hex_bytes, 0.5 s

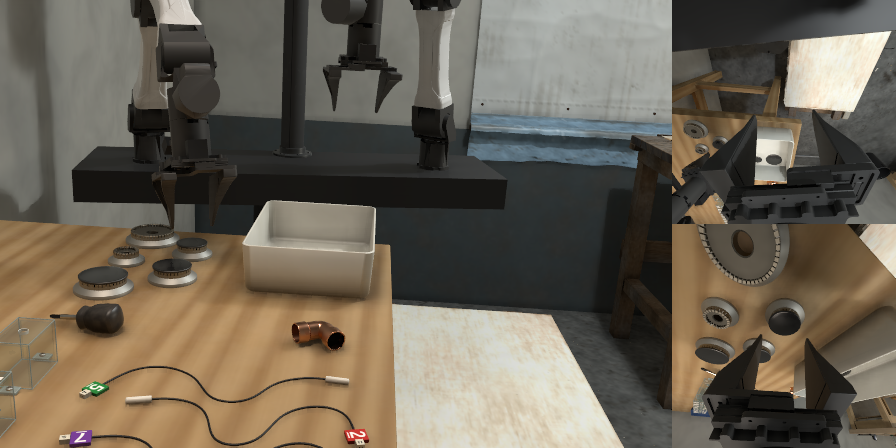R -207 326 1072, 13 95 -28, 93 -1 38, 58. L 44 173 1334, -1 100 -2, 99 2 12, 75. Camera 384, 1 29 96, 100 -5 0

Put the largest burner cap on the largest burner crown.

3F6B5070A7DE57A77A011800800800800800800000
